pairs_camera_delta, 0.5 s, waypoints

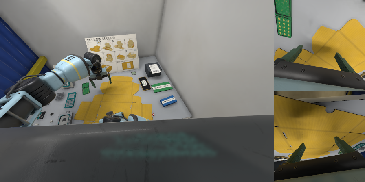R -149 160 565, -22 10 97, -92 30 -24, 99. L -262 -55 701, 1 65 76, 92 -30 24, 110. Base. Camera 1436, 0 -61 -79

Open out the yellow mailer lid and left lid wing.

R: position x=+0 y=+0 z=+0 | L: position x=-7 y=-5 z=+23 rotation rx=-0.4 ry=-22.9 rz=-25.6
